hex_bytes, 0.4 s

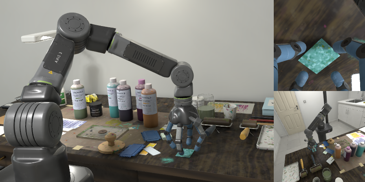R 122 503 1114, -1 100 0, -91 -1 42, 63, tips 0 -39 147, 40 0 147, 0 40 147, -39 0 147. Camera 532, -2 26 97, 100 8 0

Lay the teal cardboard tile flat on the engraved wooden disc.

7F1808842800800800940800800800800800800800800800800800800
